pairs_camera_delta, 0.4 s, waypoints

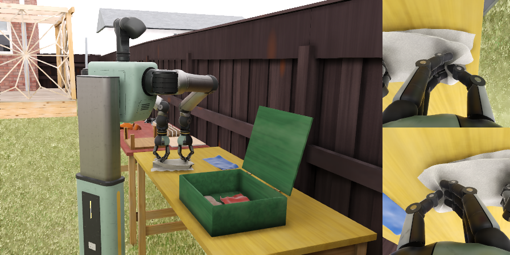R -39 187 2171, -2 98 18, -100 -1 -6, 0, tips 0 -15 145, 23 -3 145, 0 2 147, -23 1 146. L -177 189 2161, -2 98 18, -100 -1 -7, 2, tips 0 11 143, 23 4 145, 0 -9 146, -23 -1 145. Base. Camera 634, 1 -98 -18

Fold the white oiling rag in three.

R: position x=-1 y=+20 z=+5 rotation rx=+0.2 ry=+0.0 rz=+0.0 thumb thumb_x=+0 thumb_y=+9 thumb_z=-4 index index_x=+0 index_y=-1 index_z=-1 middle middle_x=+0 middle_y=-7 middle_z=-3 ring ring_x=+0 ring_y=-1 ring_z=-1 | L: position x=+0 y=+21 z=+4 grip=-2 thumb thumb_x=+0 thumb_y=-4 thumb_z=-2 index index_x=+0 index_y=+0 index_z=+1 middle middle_x=+0 middle_y=+3 middle_z=-1 ring ring_x=+0 ring_y=+2 ring_z=-1 | base forward=+0 left=+0 turn_left=+0.0
